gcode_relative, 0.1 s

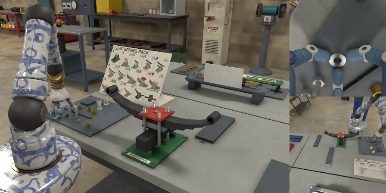R 367 295 869, 0 -1 -100, 98 17 0, 29, tips 0 -21 132, 20 12 133, -20 12 133. Base. Camera -306 -750 1441, 73 57 -38, 61 -79 -2

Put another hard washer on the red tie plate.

G91 G1 X0.0 Y0.0 Z0.0 A0.0 B0.0 C0.0 S21.5
M100 (thumb) 0.0 1.4 0.1
M100 (index) -1.4 -1.3 0.0
M100 (middle) 1.4 -1.2 0.0
